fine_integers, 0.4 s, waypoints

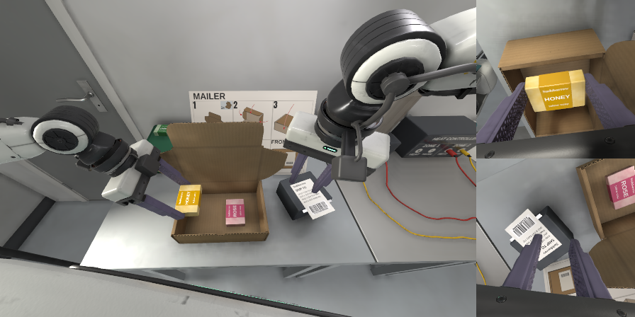R 366 -109 1062, 13 -5 -99, 35 94 0, 40. L 321 191 980, 8 -42 -90, 98 18 0, 81. Base. Head 9 49. Camera 147 12 1369, 65 10 -75, 15 -99 0
36596,-10896,106215,5275,29543,-371,4000,32115,19070,97964,17710,21368,-4021,8125,0,0,0,1502,8517

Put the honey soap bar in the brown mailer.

36593,-10905,106212,5277,29552,-352,4000,34387,7003,98052,17659,21311,-4058,7349,-2,2,3,1498,8514
